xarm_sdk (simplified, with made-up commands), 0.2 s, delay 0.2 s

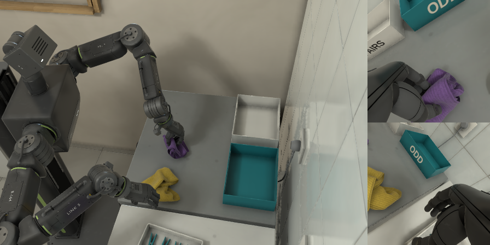R 419 -322 132, 0 0 -100, 99 15 0, 44, tips 12 11 104, 18 67 105, 3 68 106, -10 68 102, -23 70 92. L 494 -27 50, -28 -7 -96, -95 -13 28, 10, tips 13 -26 105, 18 -50 105, 3 -48 106, -11 -44 102, -23 -45 92. Base. Camera 617 -899 1160, -5 66 -75, 100 1 -6
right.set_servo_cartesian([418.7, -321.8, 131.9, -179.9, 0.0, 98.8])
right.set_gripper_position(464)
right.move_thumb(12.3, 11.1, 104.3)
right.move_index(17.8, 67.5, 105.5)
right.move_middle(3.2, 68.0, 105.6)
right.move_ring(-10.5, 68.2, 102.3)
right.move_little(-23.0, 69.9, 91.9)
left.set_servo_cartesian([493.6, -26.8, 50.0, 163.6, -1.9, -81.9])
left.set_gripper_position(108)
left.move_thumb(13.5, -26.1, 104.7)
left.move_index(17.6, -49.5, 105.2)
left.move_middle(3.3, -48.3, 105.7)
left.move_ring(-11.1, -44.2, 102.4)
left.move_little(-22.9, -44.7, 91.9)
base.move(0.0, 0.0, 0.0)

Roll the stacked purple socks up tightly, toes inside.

right.set_servo_cartesian([418.6, -322.0, 131.8, -179.9, 0.0, 98.8])
right.set_gripper_position(466)
right.move_thumb(12.5, 11.3, 104.3)
right.move_index(17.8, 67.0, 105.5)
right.move_middle(3.3, 68.1, 105.6)
right.move_ring(-10.4, 68.4, 102.3)
right.move_little(-22.8, 69.7, 91.8)
left.set_servo_cartesian([517.7, -22.9, 53.5, 143.5, -2.1, -80.1])
left.set_gripper_position(0)
left.move_thumb(14.5, -43.2, 98.6)
left.move_index(17.0, -41.5, 102.4)
left.move_middle(4.0, -41.8, 102.8)
left.move_ring(-10.2, -42.3, 102.0)
left.move_little(-22.8, -44.6, 91.9)
base.move(-0.1, 0.2, 0.0)
